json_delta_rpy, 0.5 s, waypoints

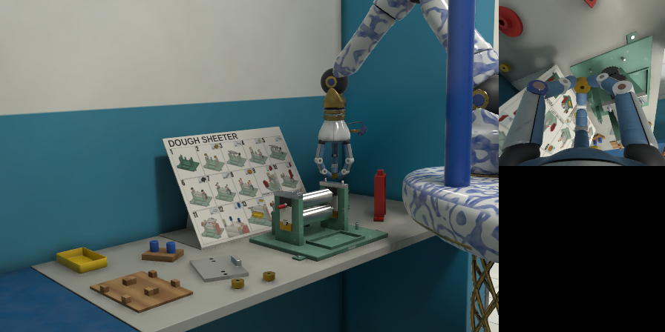R 355 278 145, 1 1 -100, -94 35 -1, 17, tips 0 -17 145, 15 8 146, -14 7 145. Base. Camera -1122 774 407, 97 -17 -15, -18 -98 -3

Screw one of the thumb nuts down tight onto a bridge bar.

{"arm": {"position": {"x": -56.8, "y": 40.8, "z": 27.5}, "rotation": {"roll": -0.5, "pitch": 0.0, "yaw": 50.9}, "grip": 0.13, "thumb": {"thumb_x": 0.0, "thumb_y": 26.1, "thumb_z": -16.0}, "index": {"index_x": -34.1, "index_y": -20.9, "index_z": -30.0}, "middle": {"middle_x": 32.3, "middle_y": -16.1, "middle_z": -25.7}}, "base": {"forward": 0.0, "left": -0.1, "turn_left": 0.0}}
